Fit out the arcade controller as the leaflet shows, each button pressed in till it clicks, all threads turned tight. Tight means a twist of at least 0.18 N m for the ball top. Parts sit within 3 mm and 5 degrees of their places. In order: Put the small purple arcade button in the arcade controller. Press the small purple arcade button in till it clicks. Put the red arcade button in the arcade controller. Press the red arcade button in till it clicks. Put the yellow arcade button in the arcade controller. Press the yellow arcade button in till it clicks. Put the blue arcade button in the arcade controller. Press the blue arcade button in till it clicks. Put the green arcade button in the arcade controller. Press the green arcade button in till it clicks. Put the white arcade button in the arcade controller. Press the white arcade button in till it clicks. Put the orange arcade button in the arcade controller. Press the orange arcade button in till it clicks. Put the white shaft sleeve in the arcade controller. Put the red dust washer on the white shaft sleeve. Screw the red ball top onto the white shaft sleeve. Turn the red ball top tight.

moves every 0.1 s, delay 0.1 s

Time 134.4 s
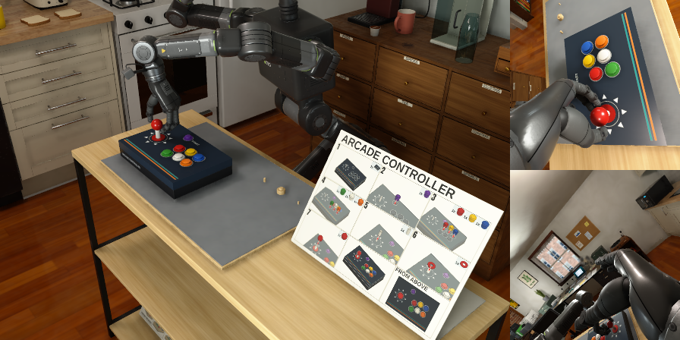C533 R438614712514503401402484486096t515488623i521606624m504606625r487607622l472604602e427674808 L428701623467593517417463542037t515479625i524427625m506427625r490459566l479461560e501639627

Li500504500m500505500
Lt499500500i500504501m500505500
Li500499500m500505500
Li500499500m500505500
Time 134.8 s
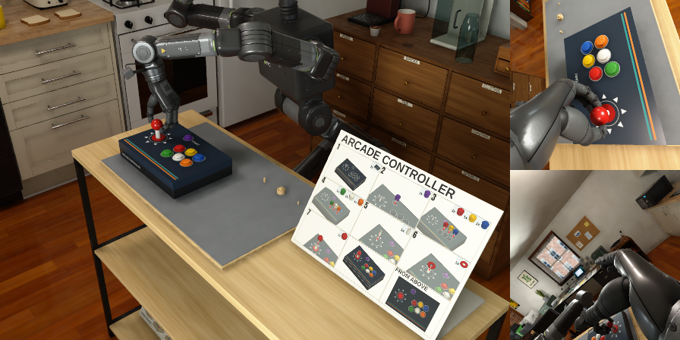C533 R438614712514503401402484486096t515488623i521606624m504606625r487607622l472604602e427674808 L428701623467593517417463543030t515477625i524431626m506434626r490459566l479461560e501639627

Lt500494499i499504499m500502499
Lt501484496i499510498m500505497r500500498l500500498
Lt501483496m500506497r500500497
Lt501482495i499509498m500507497l501500497
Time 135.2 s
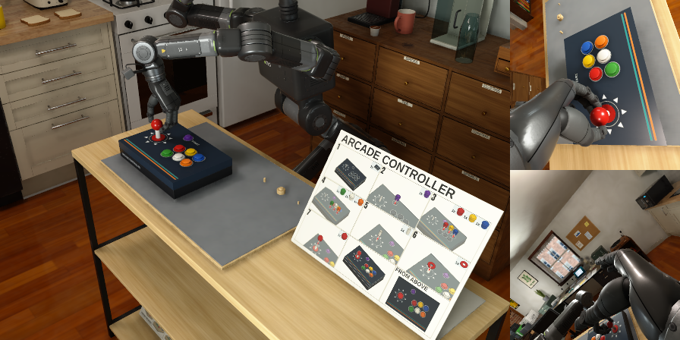C533 R438614712514503401402484486096t515488623i521606624m504606625r487607622l472604602e427674808 L428701623467593517417463543027t515476625i524433625m506436625r490459565l479461559e501639627

L501499499500512500500t502481495i499510498r500500497
L500499497500533501500r500500497l501499497
L500499496500549501500m499508497e510497491
L499499497500554500500t502482495r500500497l500500498e511498491
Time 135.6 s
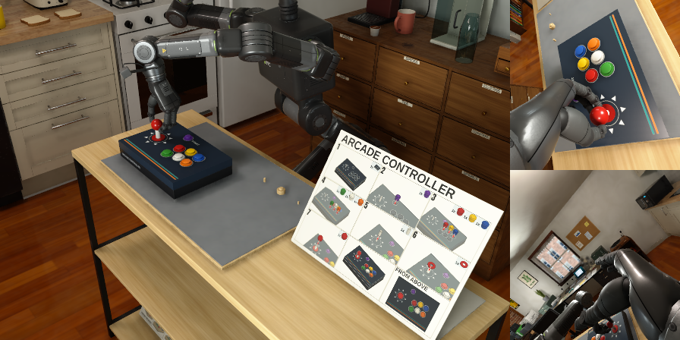C533 R438614712514503401402484486096t515488623i521606624m504606625r487607622l472604602e427674808 L428701623473593526434462565026t515475624i524433626m506435625r490460561l479460555e503639624

L498499498500555500500t502480495i498511497m500509497l500500498
L497499498500556500500t502480494m500508497r500499497l500500498e511503488
L497499499500555501500t501481495l500499498
L496499501500556501500t501482495i498510497m500507497r500499498
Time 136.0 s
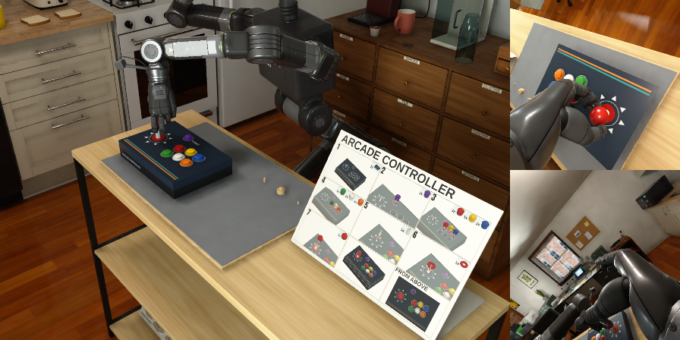C533 R439614712514503401402484486096t515488623i521606624m504606625r487607622l472604602e427674808 L428701622500593537499463593026t515475624i524433626m506436625r490459558l479460553e508640620

L496499502500555500500r500499498l500499499e508510489
L497499503500556500500t502481495i499511497m500508497l500499499e506509491
L497498504501556500500t503479494i499512497m500509497r499499499
L498499505501556500500t503476493i499513496m500510496r499499499
